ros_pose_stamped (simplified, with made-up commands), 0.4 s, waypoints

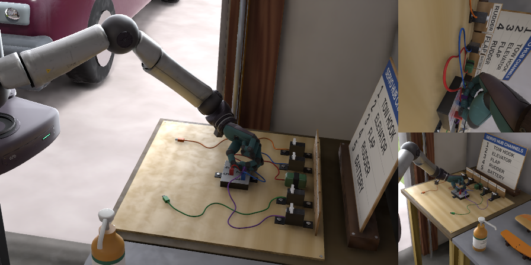R 611 342 30, 31 -80 -51, 94 34 3, 0, tips 17 35 106, 18 57 108, 5 37 101, -10 41 57, -22 41 52. Camera 1027 -842 833, -37 79 -48, 89 45 4
pose: {position: {x: 0.6109, y: 0.3423, z: 0.0298}, orientation: {x: 0.503, y: 0.708, z: -0.273, w: 0.414}}
gripper: {position: 0.0000}
thumb: {thumb_x: 0.0169, thumb_y: 0.0348, thumb_z: 0.1063}
index: {index_x: 0.0183, index_y: 0.0571, index_z: 0.1084}
middle: {middle_x: 0.0051, middle_y: 0.0370, middle_z: 0.1012}
ring: {ring_x: -0.0099, ring_y: 0.0406, ring_z: 0.0575}
little: {little_x: -0.0218, little_y: 0.0409, little_z: 0.0516}

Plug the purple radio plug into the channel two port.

pose: {position: {x: 0.6112, y: 0.3422, z: 0.0309}, orientation: {x: 0.501, y: 0.709, z: -0.277, w: 0.412}}
gripper: {position: 0.0183}
thumb: {thumb_x: 0.0175, thumb_y: 0.0243, thumb_z: 0.1068}
index: {index_x: 0.0166, index_y: 0.0694, index_z: 0.1065}
middle: {middle_x: 0.0063, middle_y: 0.0480, middle_z: 0.0690}
ring: {ring_x: -0.0099, ring_y: 0.0406, ring_z: 0.0655}
little: {little_x: -0.0208, little_y: 0.0389, little_z: 0.0596}
